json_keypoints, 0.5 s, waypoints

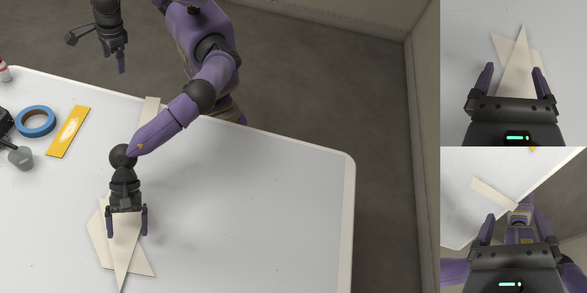R 362 51 205, 6 1 -100, 16 -99 0, 68. L 502 467 63, 29 65 -71, 92 -40 0, 68. Camera 536 824 873, -35 -47 -81, -86 49 9
{"right": {"points": [355.7, 49.8, 324.7, 355.3, 94.5, 205.0, 369.2, 7.6, 204.8]}, "left": {"points": [467.4, 389.0, 147.3, 542.1, 449.3, 62.8, 461.5, 484.6, 62.5]}}

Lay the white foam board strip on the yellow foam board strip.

{"right": {"points": [308.7, 47.8, 257.7, 306.6, 96.1, 139.4, 347.8, 18.4, 139.6]}, "left": {"points": [400.1, 350.7, 197.5, 474.2, 411.0, 112.6, 393.5, 446.0, 112.7]}}
